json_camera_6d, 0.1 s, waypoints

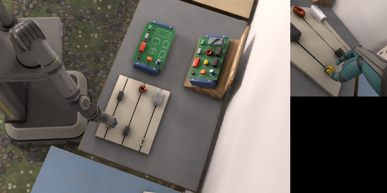R -154 114 1711, -5 34 94, 94 33 -7, 15, tips 12 20 105, 13 58 105, 5 37 62. Base. Camera 1687, 4 -34 -94
{"arm": {"position": [-0.154, 0.114, 1.711], "rotation": [0.333, -0.881, 0.337, 0.942, 0.329, -0.072], "gripper": 0.015, "thumb": [0.012, 0.020, 0.105], "index": [0.013, 0.058, 0.105], "middle": [0.005, 0.037, 0.062]}, "base": [0.000, 0.000, 0.000]}

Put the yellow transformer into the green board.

{"arm": {"position": [-0.154, 0.121, 1.729], "rotation": [0.332, -0.881, 0.337, 0.942, 0.328, -0.072], "gripper": 0.018, "thumb": [0.012, 0.018, 0.105], "index": [0.013, 0.060, 0.105], "middle": [0.005, 0.036, 0.062]}, "base": [0.000, 0.000, 0.000]}
